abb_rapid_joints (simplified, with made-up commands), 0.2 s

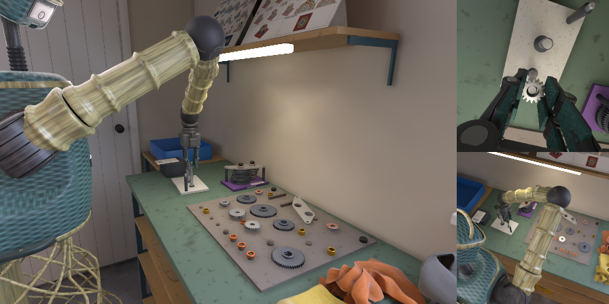R joints 122 5 57 107 -62 -56 -5, 600 164 122, -1 1 -100, 100 -3 -1, 27. Torso joints 643. Base. Camera 236 -998 499, 42 87 -26, 90 -43 0
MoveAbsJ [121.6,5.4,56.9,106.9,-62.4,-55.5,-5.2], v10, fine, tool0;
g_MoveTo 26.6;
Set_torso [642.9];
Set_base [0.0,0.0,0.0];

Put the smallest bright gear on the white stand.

MoveAbsJ [121.4,5.3,56.7,106.9,-62.7,-55.2,-5.0], v20, fine, tool0;
g_MoveTo 0.4;
